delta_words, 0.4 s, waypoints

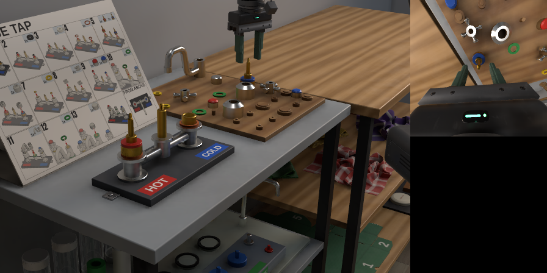R 120 453 1573, 0 100 0, -81 0 -59, 50. Base. Camera 546, 1 40 92, 100 -1 0

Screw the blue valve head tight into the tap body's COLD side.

R right 1 down 67 near 1 tipaway 0 B500500500
